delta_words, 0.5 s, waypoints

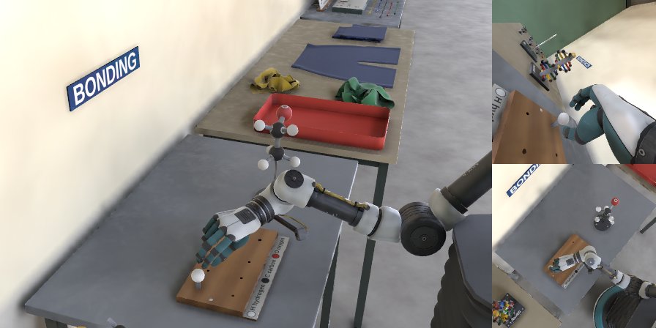R -61 741 918, -64 72 -26, -39 -60 -70, 41, tips 15 19 124, 23 74 125, 6 75 125, -10 40 66, -21 39 59. Base. Camera 823, 1 48 88, 100 -2 0

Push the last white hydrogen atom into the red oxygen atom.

R left 16 down 19 near 7 tipleft 1 open 1t500499500m500501500r500500500l499500500 B500500500
